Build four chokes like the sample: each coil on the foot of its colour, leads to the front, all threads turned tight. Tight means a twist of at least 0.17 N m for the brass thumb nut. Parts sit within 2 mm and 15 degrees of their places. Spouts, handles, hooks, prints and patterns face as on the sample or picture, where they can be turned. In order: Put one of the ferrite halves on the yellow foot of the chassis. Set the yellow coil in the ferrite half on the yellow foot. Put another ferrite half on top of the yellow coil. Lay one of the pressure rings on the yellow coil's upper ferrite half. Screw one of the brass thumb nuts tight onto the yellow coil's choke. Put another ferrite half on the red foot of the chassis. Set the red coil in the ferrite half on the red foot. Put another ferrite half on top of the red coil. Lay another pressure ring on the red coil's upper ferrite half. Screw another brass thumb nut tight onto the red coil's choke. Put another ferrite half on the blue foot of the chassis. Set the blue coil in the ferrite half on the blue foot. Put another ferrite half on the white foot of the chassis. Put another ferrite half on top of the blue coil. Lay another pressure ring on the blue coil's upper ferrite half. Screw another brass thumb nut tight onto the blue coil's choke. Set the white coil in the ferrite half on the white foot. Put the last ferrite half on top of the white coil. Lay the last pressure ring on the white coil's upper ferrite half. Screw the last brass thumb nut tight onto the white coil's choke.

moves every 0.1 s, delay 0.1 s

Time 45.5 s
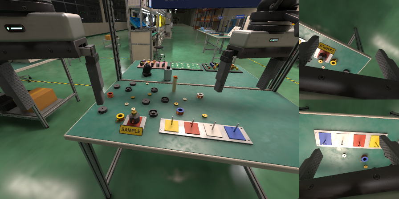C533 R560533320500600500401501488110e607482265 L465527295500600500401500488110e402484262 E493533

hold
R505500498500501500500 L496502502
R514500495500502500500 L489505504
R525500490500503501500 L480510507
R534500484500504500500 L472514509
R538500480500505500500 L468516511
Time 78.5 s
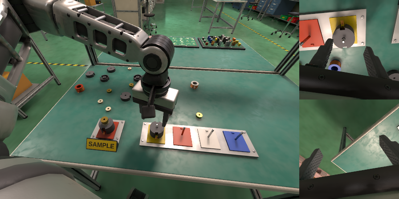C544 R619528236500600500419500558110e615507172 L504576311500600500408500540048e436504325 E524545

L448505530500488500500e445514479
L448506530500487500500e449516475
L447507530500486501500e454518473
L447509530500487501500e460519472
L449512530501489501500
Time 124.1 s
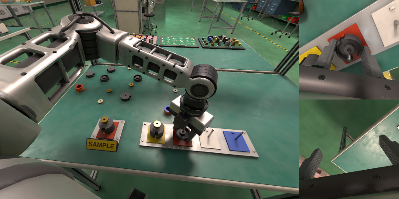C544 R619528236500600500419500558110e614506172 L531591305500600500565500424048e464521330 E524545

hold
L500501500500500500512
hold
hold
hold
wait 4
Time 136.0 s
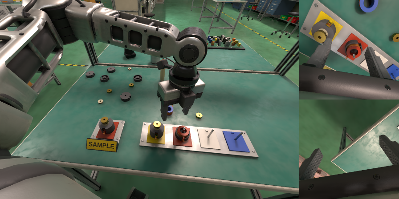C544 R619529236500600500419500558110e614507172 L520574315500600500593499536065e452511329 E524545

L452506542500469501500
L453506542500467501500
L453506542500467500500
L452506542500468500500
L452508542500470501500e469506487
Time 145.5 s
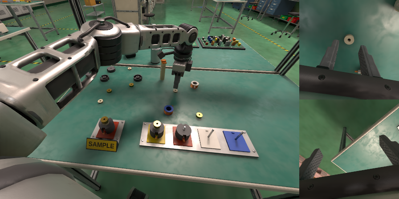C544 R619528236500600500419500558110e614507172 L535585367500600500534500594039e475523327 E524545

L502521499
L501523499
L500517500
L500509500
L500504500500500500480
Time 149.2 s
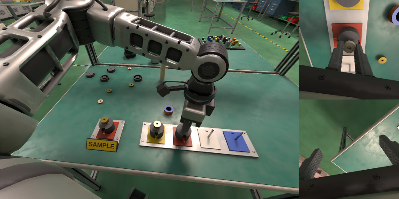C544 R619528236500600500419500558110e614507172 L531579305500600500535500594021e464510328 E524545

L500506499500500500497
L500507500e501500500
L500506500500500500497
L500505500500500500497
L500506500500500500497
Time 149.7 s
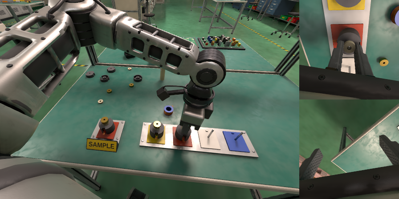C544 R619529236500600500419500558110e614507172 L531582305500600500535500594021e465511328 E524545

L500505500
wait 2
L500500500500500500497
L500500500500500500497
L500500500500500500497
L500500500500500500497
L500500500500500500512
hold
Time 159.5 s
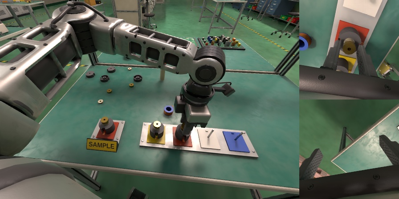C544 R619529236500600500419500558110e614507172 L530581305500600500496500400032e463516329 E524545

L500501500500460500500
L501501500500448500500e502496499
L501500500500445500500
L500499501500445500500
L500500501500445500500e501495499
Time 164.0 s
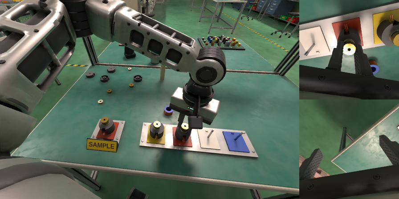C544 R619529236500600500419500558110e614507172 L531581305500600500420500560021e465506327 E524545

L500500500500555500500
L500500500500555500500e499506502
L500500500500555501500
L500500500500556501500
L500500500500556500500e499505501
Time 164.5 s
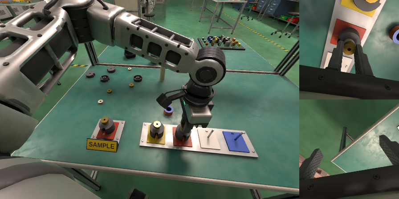C544 R619529236500600500419500558110e614507172 L531581305500600500510500600021e464509328 E524545

L500500500500555500500
L500500501500555501500
L500500501500555501500e500504501
L500500501500555500500
L500500501500556500500
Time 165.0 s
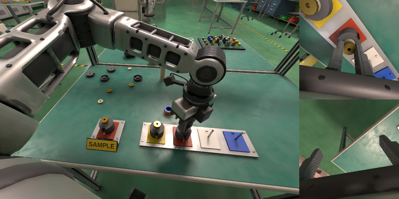C544 R619528236500600500419500558110e614507172 L531581305500600500590500543021e464512329 E524545

L500500501500556500500e499503501
L500500501500555500500
L500500501500555500500
L500500501500555500500e501503500
L500500501500555500500
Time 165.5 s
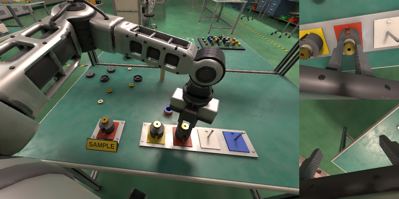C544 R619529236500600500419500558110e614507172 L531581305500600500584500445021e463515329 E524545

L500500501500555500500
L500500501500556500500e501502500
L500500501500554500500
L500500501500537500500
L500500500500515500500
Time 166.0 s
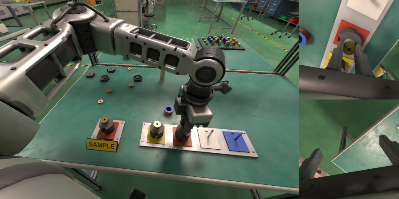C544 R619529236500600500419500558110e614507172 L531581305500600500500500400021e463517329 E524545

hold
hold
L500500500500500500510
hold
hold
hold
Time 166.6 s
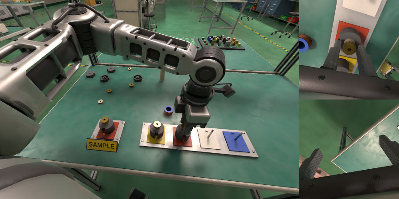C544 R619529236500600500419500558110e614507172 L531581305500600500494500400031e463517329 E524545

L500500500500492500500
L500500500500471500500
L500500500500452500500e501495499
L500500500500445500500
L500500500500445500500
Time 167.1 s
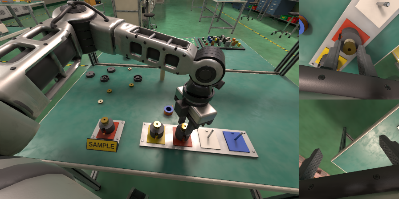C544 R619529236500600500419500558110e614507172 L531581305500600500542500409031e463516329 E524545

L500500500500445500500
L500500500500445500500e501494499
L500500500500445500500
L500500500500445500500
L500500500500445500500e501496499
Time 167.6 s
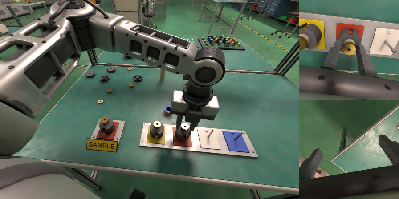C544 R619529236500600500419500558110e614507172 L531581305500600500599500488031e463514329 E524545

L500500500500444500500
L500500500500444500500e502493498
L500500500500445500500
L500500500500445500500
L500500500500445500500e501495499
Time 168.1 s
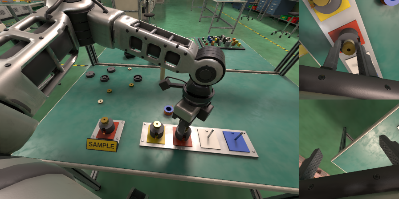C544 R619529236500600500419500558110e614507172 L531581306500600500562500579031e463511328 E524545

L500500500500445500500
L500500500500445500500e502492498
L500500500500445500500
L500499500500444500500
L500500500500444500500e501493498
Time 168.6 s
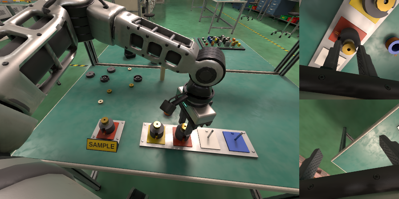C544 R619529236500600500419500558110e614507172 L531581305500600500465500594031e464508328 E524545

L500500500500445500500
L500500500500445500500e501491497
L500500500500445500500
L500500500500445500500
L500500500500445499500e502491497
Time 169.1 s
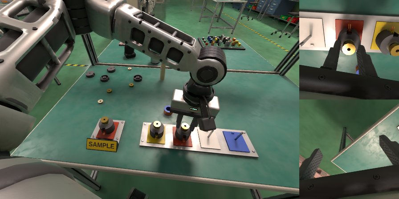C544 R619529236500600500419500558110e614507172 L531581306499600500404499528031e465504326 E524545

L500500500500445499500
L500500500500445500500
L500500500500444500500e503490495
L501499500500453500500
L500500500500474500500
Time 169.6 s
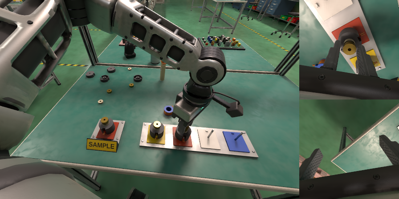C544 R619529236500600500419500558110e614507172 L531581306500600500433500426031e466500324 E524545

L500500500
hold
L500500500500500500482
hold
hold
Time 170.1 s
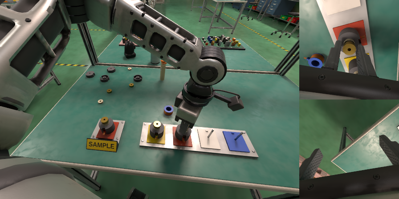C544 R619529236500600500419500558110e614507172 L531581305500600500444500417023e466498324 E524545

hold
L500500500500509500500
L500500500500530500500
L500500500500548500500e498507503
L500500500500554500500
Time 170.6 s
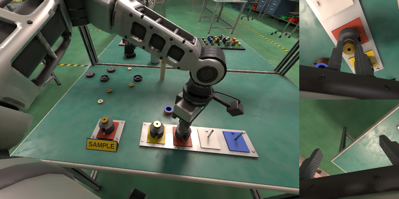C544 R619529236500600500419500558110e614507172 L531581305500600500422500437023e466500324 E524545

L500500500500555500500
L500500500500555500500e499508503
L500500500500555500500
L500500500500556500500
L500500500500556500500e499507502
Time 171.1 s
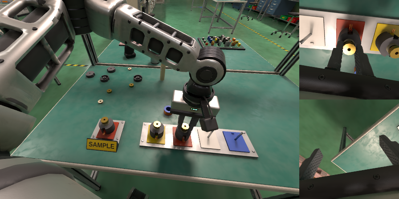C544 R619529236500600500419500558110e614507172 L531581305500600500406500533023e465504326 E524545

L500500500500555500500
L500500500500555500500
L500500500500555500500e499506502
L500501500500555500500
L500501500500556500500
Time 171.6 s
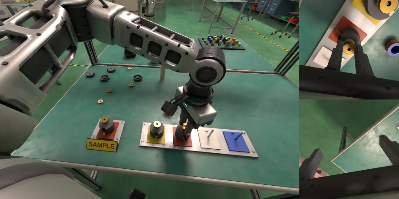C544 R619529236500600500419500558110e614507172 L531581305500600500479500598023e464508328 E524545

L500501500500556500500e500505501
L500501500500555500500
L500501500500555500500
L500501501500555500500
L500501501500556500500e499504501
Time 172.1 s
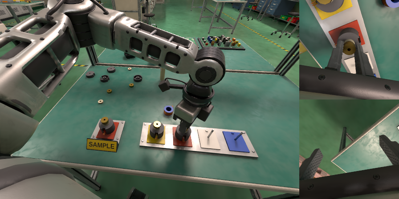C544 R619529236500600500419500558110e614507172 L531581305500600500573500568023e464512328 E524545

L500501501500556500500
L500501501500555500500
L500501501500555500500e499505501
L500501501500555500500
L500501501500555500500
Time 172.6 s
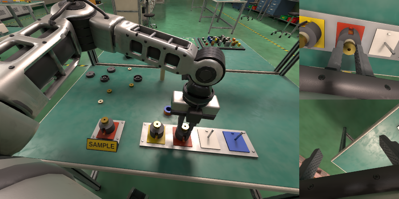C544 R619529236500600500419500558110e614507172 L531581305500600500596500472023e463514329 E524545

L500501501500555500500e501502500
L500501501500556500500
L500501501500556500500
L500501501500555500500e501503500
L500501500500546500500
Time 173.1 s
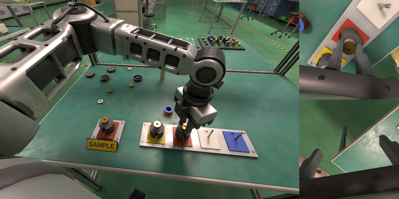C544 R619529236500600500419500558110e615507172 L531581305500600500526500403023e463517329 E524545

L500501500500526500500
hold
hold
L500501500500500500510
L500501500500500500509
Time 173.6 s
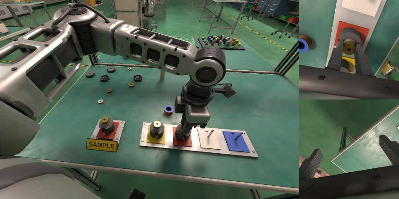C544 R619529236500600500419500558110e614507172 L531581305500600500493500400023e463517329 E524545

L500500500500498500500
L500500500500481500500
L500500500500460500500
L500500500500448500500e501494499
L500500500500445500500
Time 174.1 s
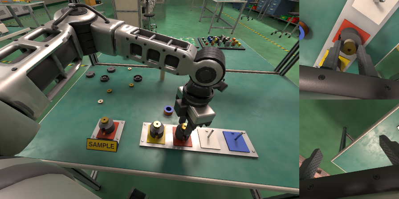C544 R619529236500600500419500558110e614507172 L531581305500600500531500405032e463517329 E524545

L500499500500444500500
L500500500500444500500
L500500500501445500500e501494499
L500500500501445500500
L500500500500445500500
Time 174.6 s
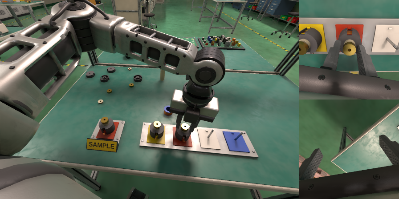C544 R619529236500600500419500558110e614507172 L531581305500600500597500478032e463515329 E524545

L500500500500445500500e501495499
L500500500500444500500
L501500500500444500500e500493499
L500500500500445500500
L500500500500445500500
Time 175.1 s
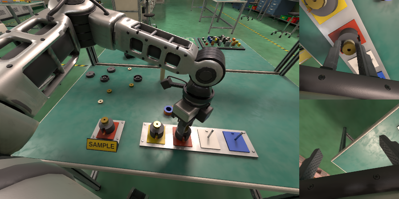C544 R619529236500600500419500558110e614507172 L531582306500600500569500572032e464512328 E524545

L500500500500445500500e500495499
L500500500500445500500
L500500500500445500500e501492498
L500500500500444500500
L500500500500444500500
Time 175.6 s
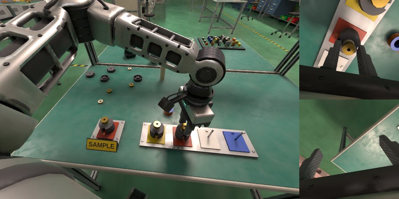C544 R619529236500600500419500558110e614507172 L531581306500600500475500597032e464509328 E524545

L500500500500445500500e501493498
L500500500500445500500
L500499500500445500500
L500500500500444500500e502491497
L500500500500444500500
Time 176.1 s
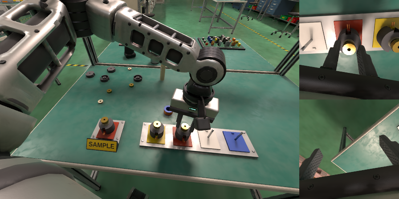C544 R619529236500600500419500558110e614507172 L531581306500600500404500528032e465506327 E524545

L500500500500445500500
L500500500500445500500e502490496
L500500500500445500500
L500500500501446500500
L500500500500463500500
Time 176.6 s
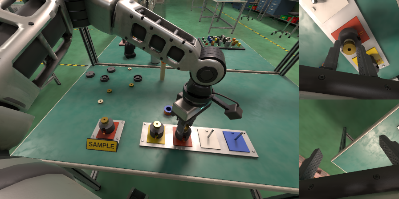C544 R619529236500600500419500558110e614507172 L531581306500600500426500433032e466500325 E524545

L500500500500485500500
hold
L500500500500500500482
hold
hold
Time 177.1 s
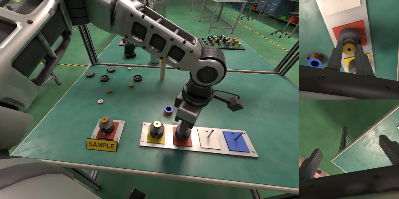C544 R619529236500600500419500558110e614507172 L531581305500600500444500417023e466499324 E524545

hold
L500500500500502500500
L500500500500518500500
L500500500500539500500e498506503
L500500500500551500500
L500500500500554500500e498507503
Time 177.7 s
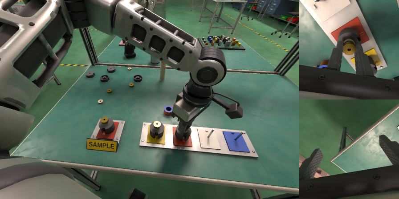C544 R619529236500600500419500558110e614507172 L531581305500600500417500444023e466501325 E524545

L500500500500555500500
L500500500500554500500
L500500500500554500500e497507503
L500500500500554500500
L500500500500555500500
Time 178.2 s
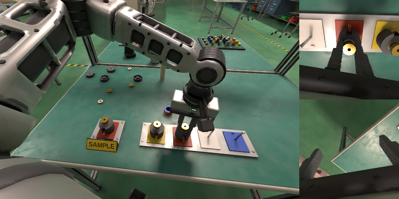C544 R619529236500600500419500558110e614507172 L531582305500600500408500540023e465505327 E524545

L500500500499555500500e498506502
L500500500499554500500
L500500500500554500500
L500500500500554500500e498506502
L500500500500554500500
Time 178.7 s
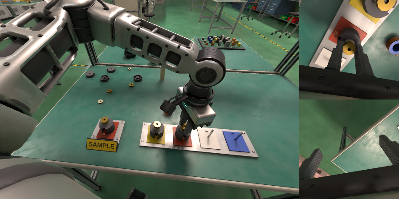C544 R619529236500600500419500558110e614507172 L531582305500600500475500597023e464509328 E524545

L500500500500555500500
L500500500500555500500e499504501
L500500501500554501500
L500500501500554501500
L500500501500554500500e498504501
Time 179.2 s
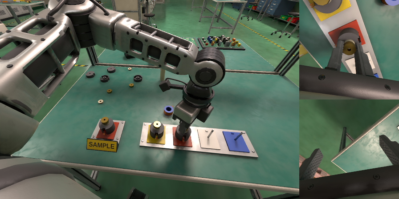C544 R619529236500600500419500558110e615507172 L531582305500600500576500565023e464512329 E524545

L500500501500554500500
L500500501500554501500
L500500501500555501500e499503501
L500500501500555500500
L500500501500554501500
